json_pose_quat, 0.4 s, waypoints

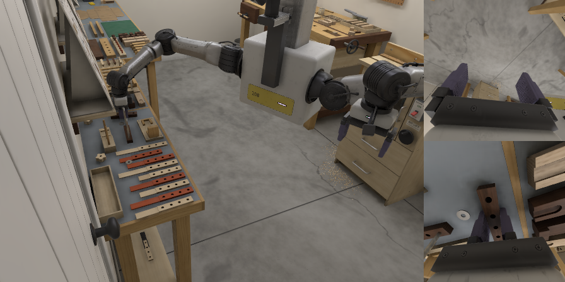R 380 -590 17, 0 0 -100, -59 -81 0, 23. L 322 410 316, 0 0 -100, 0 -100 0, 94. Base. Camera 1080 531 784, -62 -52 -59, -65 76 2
{"right": {"position": [0.380, -0.590, 0.017], "rotation": [0.001, -0.951, 0.310, 0.001], "gripper": 0.023}, "left": {"position": [0.322, 0.410, 0.316], "rotation": [0.000, 1.000, 0.001, 0.000], "gripper": 0.094}, "base": [0.000, 0.000, 0.000]}

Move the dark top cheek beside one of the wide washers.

{"right": {"position": [0.380, -0.590, 0.016], "rotation": [-0.001, -0.952, 0.307, 0.002], "gripper": 0.036}, "base": [0.001, -0.001, -0.001]}
